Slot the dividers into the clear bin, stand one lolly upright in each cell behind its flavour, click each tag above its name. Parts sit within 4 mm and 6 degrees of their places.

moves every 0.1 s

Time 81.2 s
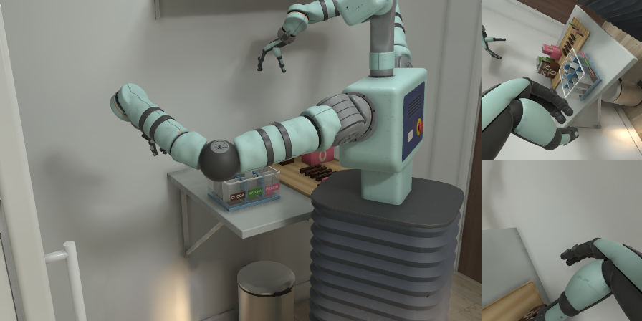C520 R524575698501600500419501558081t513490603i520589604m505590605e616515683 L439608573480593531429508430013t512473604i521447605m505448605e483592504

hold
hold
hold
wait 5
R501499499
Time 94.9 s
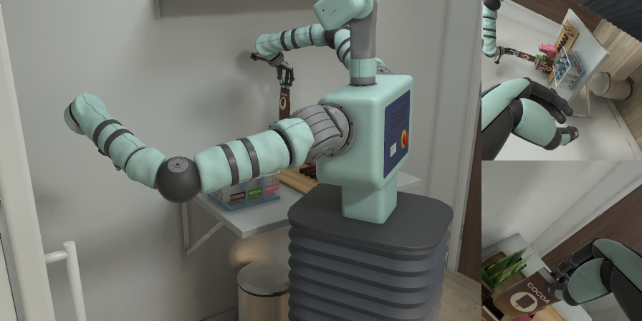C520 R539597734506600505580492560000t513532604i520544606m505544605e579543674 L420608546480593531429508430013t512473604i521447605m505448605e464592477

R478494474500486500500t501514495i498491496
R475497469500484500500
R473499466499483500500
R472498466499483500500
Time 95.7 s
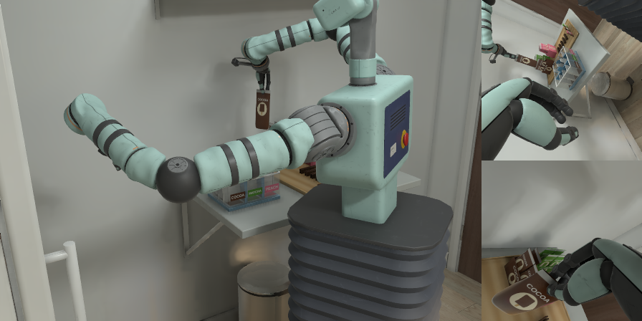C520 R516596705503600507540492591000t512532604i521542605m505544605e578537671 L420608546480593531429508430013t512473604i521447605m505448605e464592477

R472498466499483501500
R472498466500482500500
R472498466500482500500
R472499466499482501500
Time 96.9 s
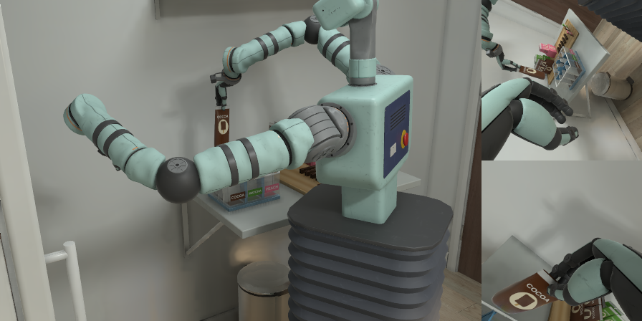C520 R479601660498600507462492592000t512532604i521542605m505544605e557539663 L420608546480593531429508430013t512473604i521447605m505448605e464592477

R487526484499491501500
R491523489500493501500
R497513494
hold
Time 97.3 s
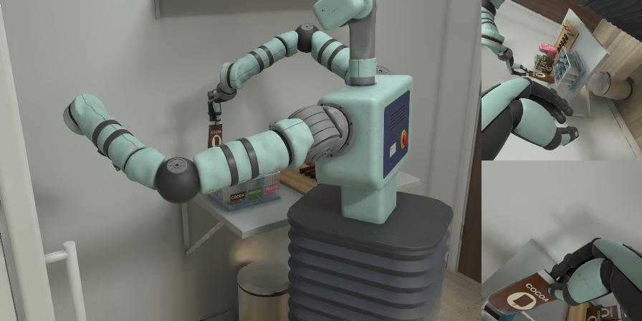C520 R474610654497600507452493588000t512532604i521543605m505545606e551544662 L420608546480593531429508430013t512473604i521447605m505448605e464592477

hold
hold
hold
hold
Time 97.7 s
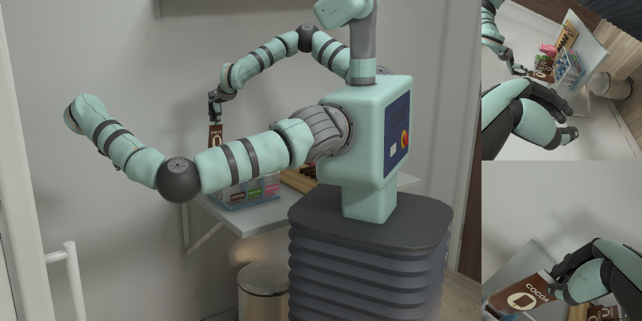C520 R474611654497600507452492588000t512532604i521543605m505545606e551544662 L420608546480593531429508430013t512473604i521447605m505448605e464592477

R501499501
hold
R502498501t503515495m500493496
hold
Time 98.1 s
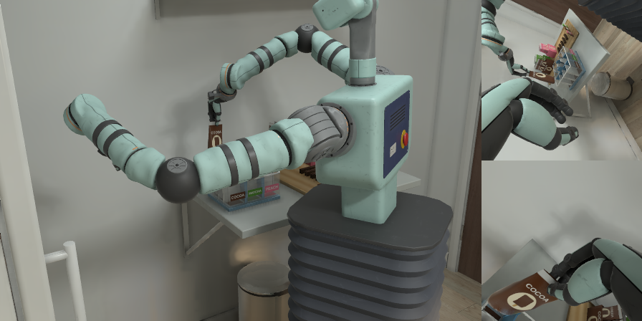C520 R474611654497600507452493588000t512532604i521543605m505544606e551544662 L420608546481593531429508430013t512473604i521447605m505448605e464592477

hold
hold
R502499500501502499500
R502499501501505498500
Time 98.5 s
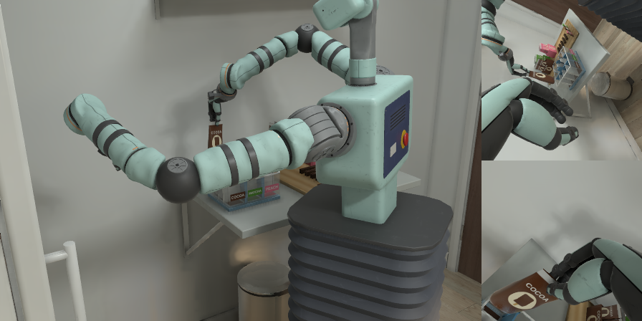C520 R474611654497600507454492588000t513532604i521543605m506544606e551544662 L420608546480593531429508430013t512473604i521447605m505448605e464592477

R501500501502506497500
R501501501502507497500
R502506500502507497500
R502512501502506498500
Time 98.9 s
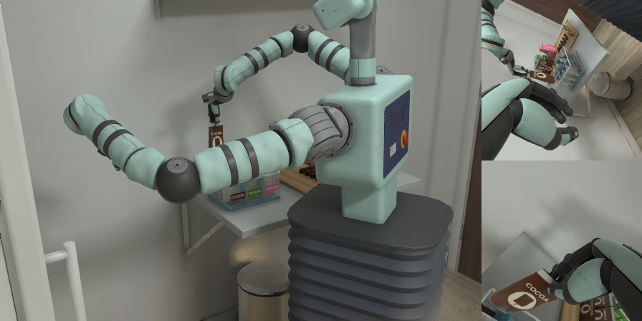C520 R474613655503599510462492592000t513532604i521543605m506544606e547544658 L420608546480593531429508430013t512473604i521447605m505448605e464592477

R502523501501503499500
R502533500
R502537501500500500500
R502536501
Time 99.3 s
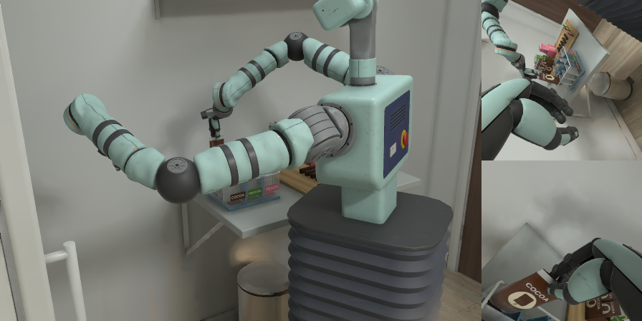C520 R475626655504599511465491593000t513532604i521543605m506544606e542551658 L420608546480593531429508430013t512473604i521447605m505448605e464592477

R501527500t503516494
R501516499
R502506500
hold
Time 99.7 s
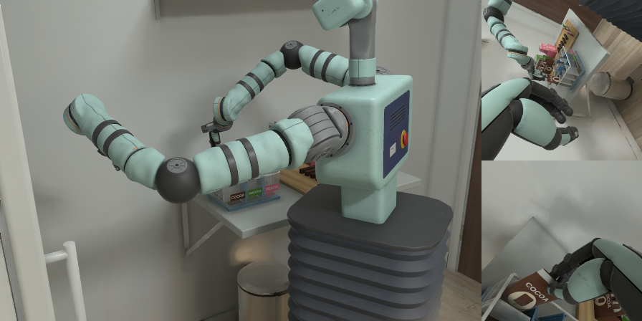C520 R474635655504599511465491593000t513532604i521543605m506544606e540557657 L420608546480593531429508430013t512473604i521447605m505448605e464592477

hold
R502499500
hold
R502500500
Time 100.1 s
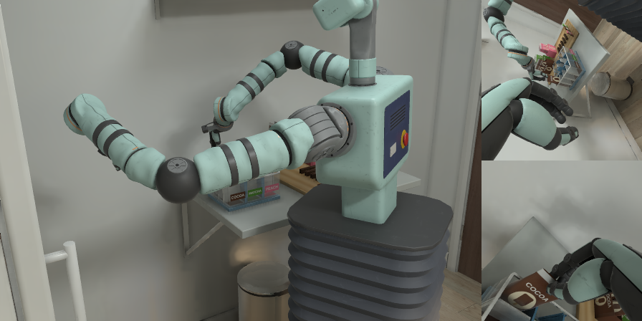C520 R475635655504599511465491593000t513532604i521543605m506544606e540557658 L420608546480593531429508430013t512473604i521447605m505448605e464592477

R502501500500499500500
R503502500500498500500
R503501500500498500500
R502501500
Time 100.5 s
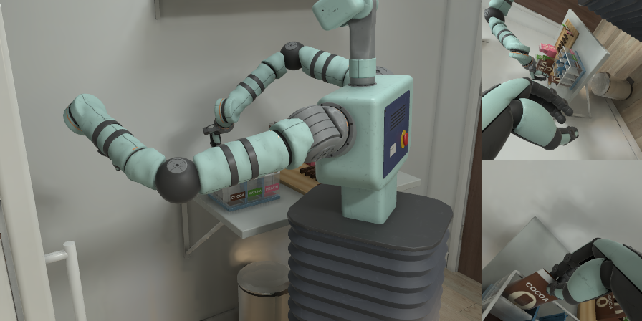C520 R475637655504599511463491592000t513532604i521543605m506544606e540558658 L420608546480593531429508430013t512473604i521447605m505448605e464592477

hold
R501500500
Rt503512495i497494497m499495497
Rt501504499i499498499m500498499
Rt500499500i500501500m500501500
Rt500498500m500501500
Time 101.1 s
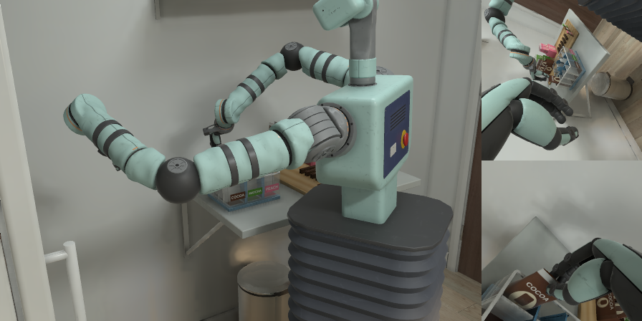C520 R475637655504599511463491592002t513531605i521544605m506545606e540558658 L420608546480593531429508430013t512473604i521447605m505448605e464592477

Rt500498500i500502500m500502500
Rt500498500i500502500m500502500
Rt500495500i501508500m500507500
Ri500507500
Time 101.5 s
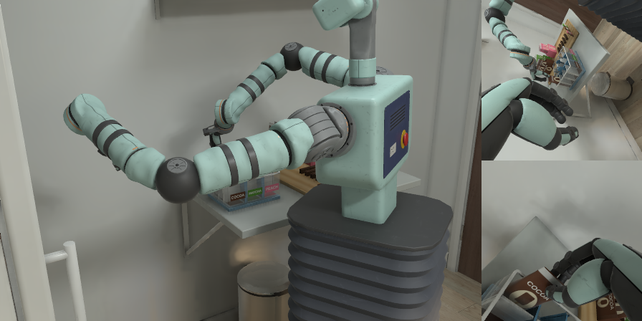C520 R475637655504599511463491592010t513527605i521549605m506550606e540558658 L420608546480593531429508430013t512473604i521447605m505448605e464592477

Rt500498500i499505500m499504500
hold
hold
hold
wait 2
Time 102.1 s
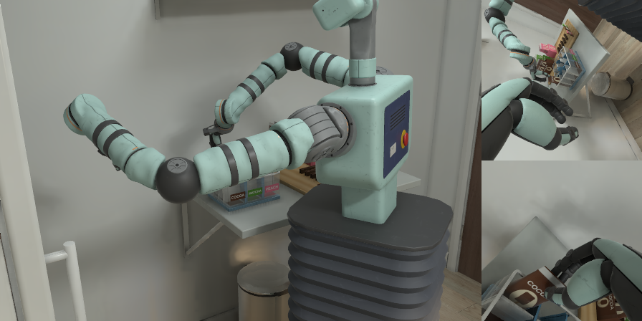C520 R475637655504599511463491592014t513526605i520552605m505552606e540558658 L420608546480593531429508430013t512473604i521447605m505448605e464592477

R502489500
R502479500
R502476500
R502478500
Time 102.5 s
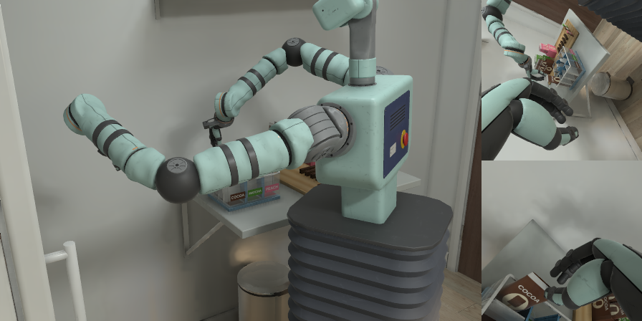C520 R475632655504599511463491592014t513526605i520552605m505552606e542554658 L420608546481593531429508430013t512473604i521447605m505448605e464592477

R501486500
hold
hold
hold
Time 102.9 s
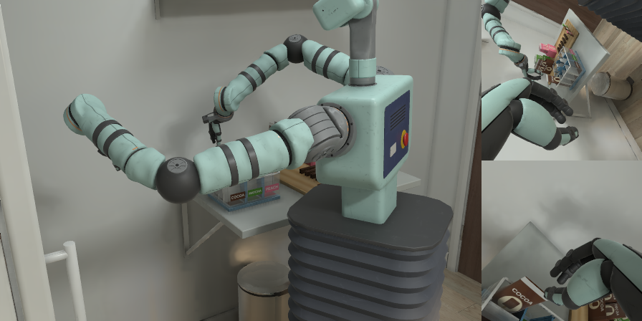C520 R475627655504599511463491592014t513526605i520552605m505552606e542552658 L420608546481593531429508430013t512473604i521447605m505448605e464592477

B499497500
B497487500
B494472500
B492459500
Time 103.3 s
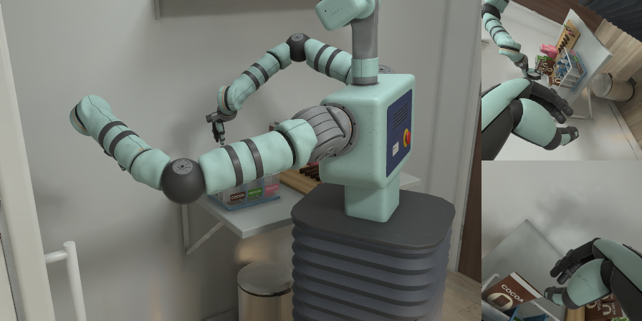C520 R479627659505599512463491592014t513526605i520552605m505552606e547552663 L424609550481593531429509430013t512473604i521447605m505448605e468592481

B490450500
B488445500
B488444500
B489447500
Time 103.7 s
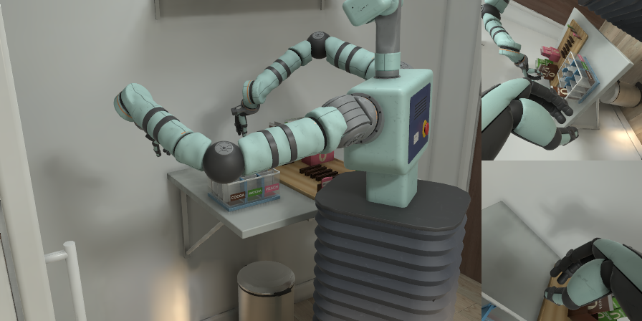C520 R499628680504599511463492592014t513526605i520552605m505552606e564552680 L444607571480593530429508430013t512473604i521447605m505448605e485592499

B490454500
B492464500
B495477500
B498490500
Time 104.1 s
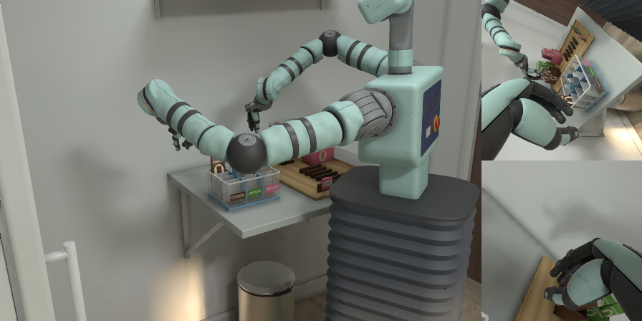C520 R509628690504599511463492592014t513526605i520552605m505552606e575552692 L454607581480593530429507430013t512473604i521447605m505448605e497592511

hold
hold
hold
hold
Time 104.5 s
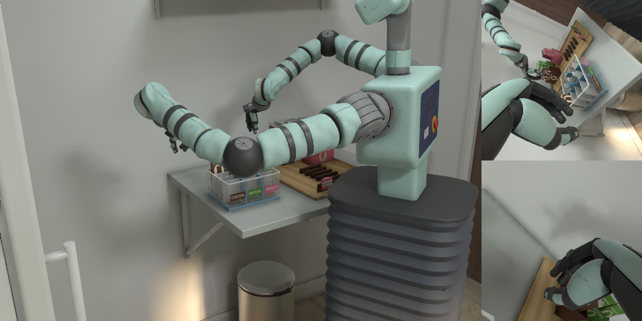C520 R507628688505599511463491592014t513526605i520552605m505552606e575552692 L452608579481593531429509430013t512473604i521447605m505448605e497592511

hold
hold
hold
hold
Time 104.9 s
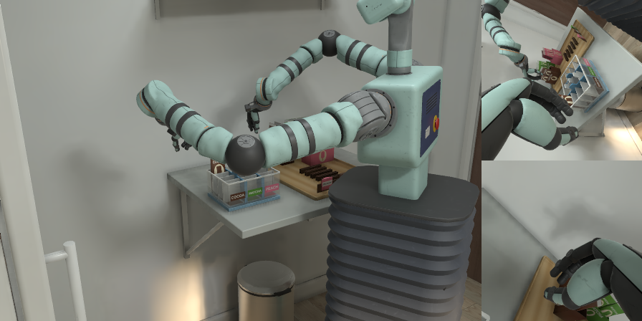C520 R508628689504599511463491592014t513526605i520552605m505552606e575552692 L453608580480593531429508430013t512473604i521447605m505448605e497592511

hold
R502499502500498500500
R505498506500495500500
R507498511499491500500
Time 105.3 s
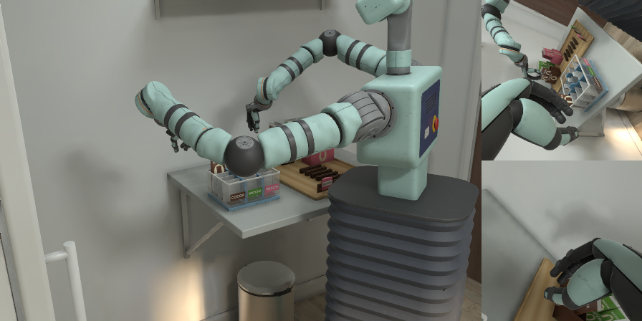C520 R508627691504599511457491590014t513526605i520552605m505552606e577552694 L453608580481593531429508430013t512473604i521447605m505448605e497592511

R509499516499486501500
R511499522499481501500
R512498527499477500500
R514499531498473500500
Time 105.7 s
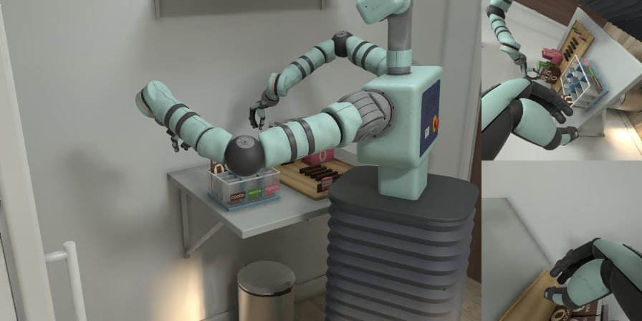C520 R512627701501600510432493573014t513526605i520552605m505552606e590555705 L453608580480593531429508430013t512473604i521447605m505448605e497592511

R515499533498470501500
R516499534498469500500
R517499535498469500500
R516499534498470501500
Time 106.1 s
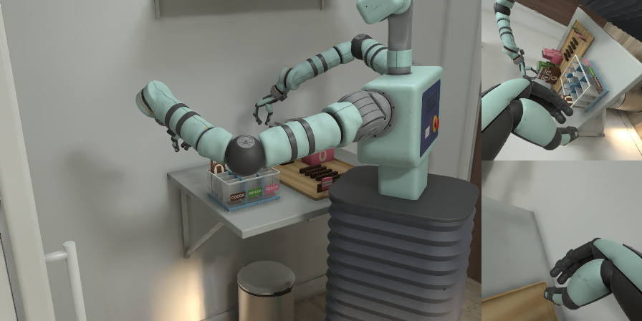C520 R517628715497600507408495539014t513526605i520552605m505552606e609559713 L453608580480593531429508430013t512473604i521447605m505448605e497592511

R514499532498472501500
R513498532499472500500
R513498533500471500500
R514499532499470501500
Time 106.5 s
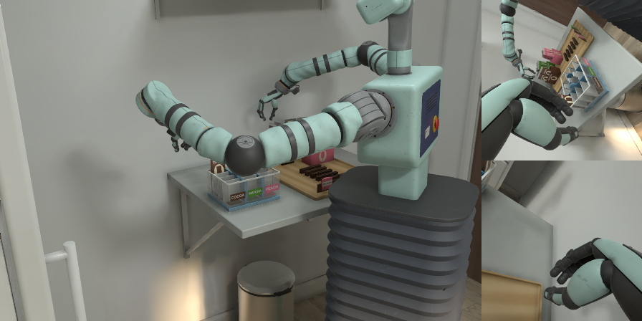C520 R523628732495600502400495492014t513526605i520552605m505552606e617565716 L453608580480593531429508430013t512473604i521447605m505448605e497592511

R514499531498470501500
R512502527499474501500e479531500
R510506523499478501500e473531496
R508510517499483501500e471527493
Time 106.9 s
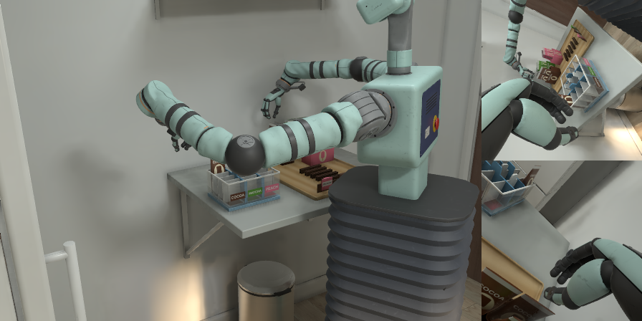C520 R527629742494600497409493459014t513526605i520552605m505552606e610579716 L453608580480593531429508430013t512473604i521447605m505448605e497592511

R506512512500487500500e469520491
R505509507501493499500e477512493
R503503501501498499500
hold
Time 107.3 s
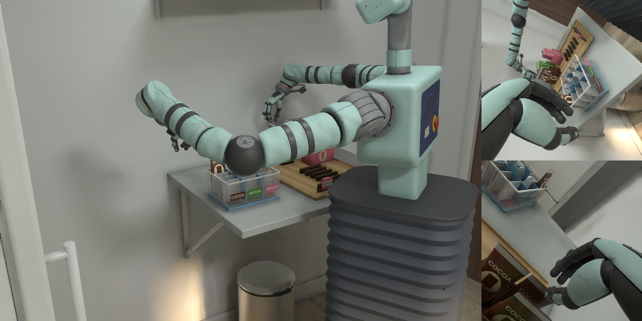C520 R528633746494600496415493448014t513526605i520552605m505552606e602585713 L453608580480593531429508430013t512473604i521447605m505448605e497592511

R501498499500500500500
hold
hold
hold
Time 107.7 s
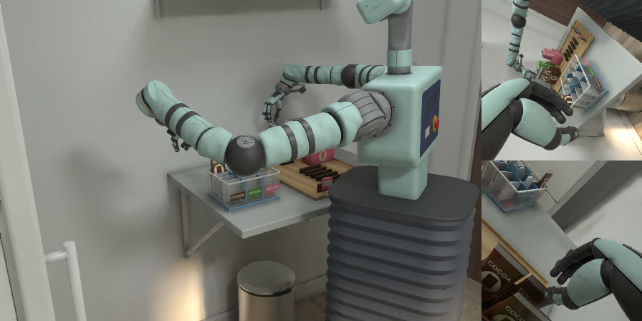C520 R528633746494600496415493448014t513526605i520552605m505552606e602585713 L453608580480593531429508430013t512473604i521447605m505448605e497592511

hold
R502498498
R502498497
hold
